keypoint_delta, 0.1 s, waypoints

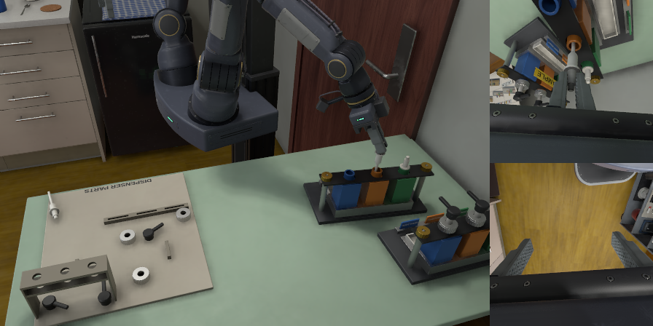R -461 470 1425, 0 100 0, 47 0 -88, 110. L 322 573 794, 47 86 -19, 37 1 93, 11. Base. Camera 775, 0 62 78, 100 -1 0

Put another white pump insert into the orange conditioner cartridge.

R499500500 L499522500500499497504500506 B500500499
